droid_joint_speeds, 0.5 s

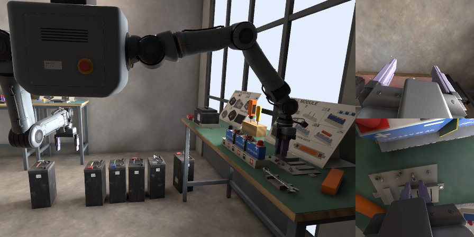R joints -7 108 -74 70 -11 37 -11, 101 -820 865, -1 0 -100, 99 16 -1, 22. L joints 4 1 0 97 5 -100 -5, 454 259 751, 0 0 -100, 0 -100 0, 94. Torso joints 419. Base. Camera -770 -295 1175, 98 -7 -19, -6 -100 3

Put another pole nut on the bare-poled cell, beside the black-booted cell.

[0.00, -0.08, 0.00, -0.06, 0.02, -0.02, -0.01, 0.83, 0.00, 0.00, 0.00, 0.00, 0.00, 0.00, 0.00, 0.00, 0.000, 0.000, 0.000, 0.000]
